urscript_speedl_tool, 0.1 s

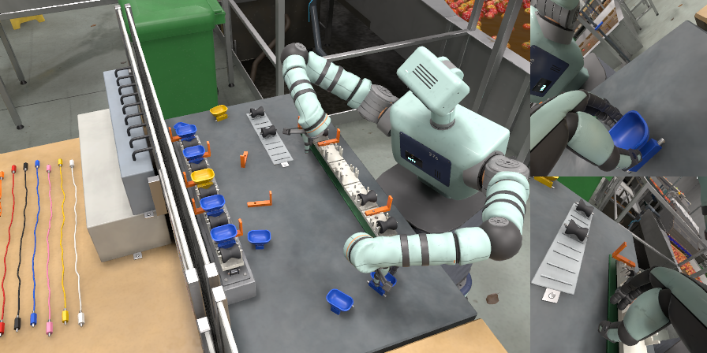R 118 955 1171, -6 100 1, 17 0 99, 26, tips 13 20 104, 18 58 105, 3 60 105. L 287 1019 707, 0 100 0, -75 0 -66, 38, tips 13 -15 104, 18 -65 105, 3 -66 105. Base. Camera 1904, -1 68 73, 100 2 0

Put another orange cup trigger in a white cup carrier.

speedl(in_tool([0.126, 0.060, 0.002, 0.08, -0.04, -1.15]), a=5) # right
rq_move(181) # right
set_thumb([-0.004, -0.013, 0.010]) # right
set_index([0.000, 0.004, 0.009]) # right
set_middle([0.000, 0.000, 0.000]) # right
speedl(in_tool([-0.004, 0.001, -0.069, 0.00, 0.00, 0.00]), a=5) # left
rq_move(181) # left
set_thumb([0.001, -0.013, -0.009]) # left
set_index([0.001, 0.012, -0.005]) # left
set_middle([-0.001, 0.011, -0.001]) # left
set_base([0.000, 0.000, 0.00])
